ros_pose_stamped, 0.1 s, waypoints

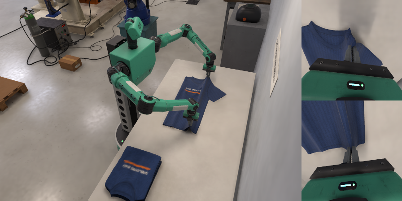R 624 -94 81, -1 -1 -100, 98 19 -1, 4. L 487 514 81, -1 0 -100, 98 19 -1, 4. Base. Camera 1110 -1150 1429, -46 57 -69, 81 58 -7
right_pose: {position: {x: 0.6240, y: -0.0943, z: 0.0814}, orientation: {x: 0.635, y: 0.773, z: -0.006, w: 0.001}}
right_gripper: {position: 0.0044}
left_pose: {position: {x: 0.4865, y: 0.5136, z: 0.0814}, orientation: {x: -0.638, y: -0.770, z: 0.001, w: 0.005}}
left_gripper: {position: 0.0038}
base: {forward: 0.0000, left: 0.0000, turn_left: 0.000}

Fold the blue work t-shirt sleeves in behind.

right_pose: {position: {x: 0.5957, y: -0.1001, z: 0.1277}, orientation: {x: 0.635, y: 0.772, z: 0.003, w: 0.006}}
right_gripper: {position: 0.0061}
left_pose: {position: {x: 0.4584, y: 0.5083, z: 0.1283}, orientation: {x: -0.638, y: -0.770, z: -0.007, w: -0.004}}
left_gripper: {position: 0.0052}
